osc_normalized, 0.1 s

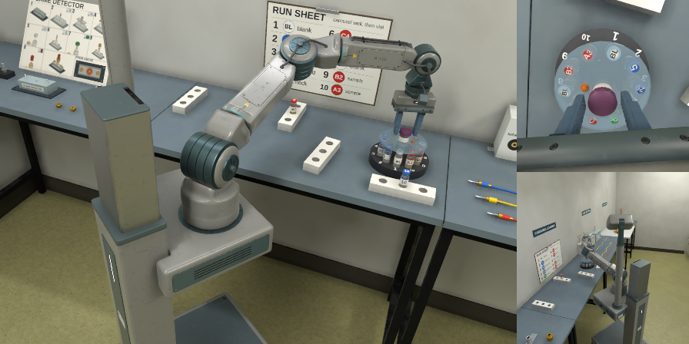R 692 -69 968, -1 0 -100, -81 58 1, 46. Base. Camera -390 -805 1651, 49 66 -57, 82 -57 5

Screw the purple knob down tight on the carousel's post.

[0.000, 0.000, 0.000, -0.006, 0.001, 0.317, 0.16, 0.000, 0.000, 0.000]
